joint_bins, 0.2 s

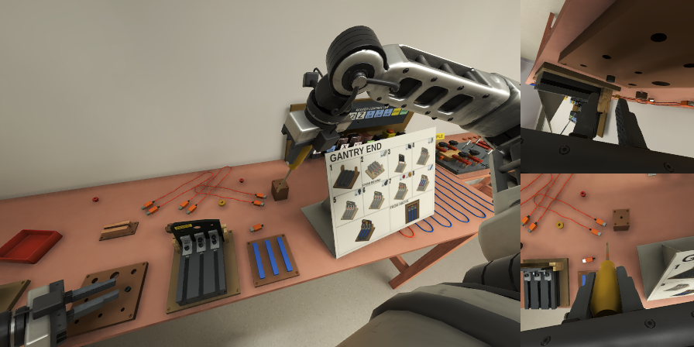R joints 98 69 -76 132 -93 93 -118, 386 -250 309, 37 0 -93, 0 -100 0, 25. L joints 7 66 -36 98 -50 43 -92, 390 236 56, 29 -81 -50, 94 34 0, 24. Torso joints 475. Base. Camera 118 -35 537, 70 -31 -64, -41 -91 0

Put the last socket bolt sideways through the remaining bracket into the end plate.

128 128 128 128 128 128 128 36 128 127 128 128 128 128 128 56 128 128 128 128
